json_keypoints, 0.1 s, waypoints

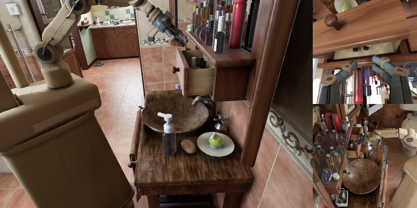R 419 -399 417, 34 -65 -68, 88 47 -1, 27, tips 0 -21 122, 10 20 123, -10 20 123. Camera -150 -852 564, 58 64 -49, 71 -70 -7
{"arm": {"points": [378.6, -321.6, 498.4, 398.5, -410.3, 416.7, 439.7, -388.5, 416.4], "thumb": [0.0, -20.8, 122.2], "index": [9.7, 20.0, 123.1], "middle": [-9.7, 20.4, 123.3]}}

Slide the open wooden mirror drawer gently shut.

{"arm": {"points": [345.6, -283.8, 467.0, 362.3, -374.3, 386.5, 404.8, -354.2, 386.5], "thumb": [0.0, -21.3, 122.3], "index": [9.7, 20.8, 123.4], "middle": [-9.7, 21.1, 123.4]}}
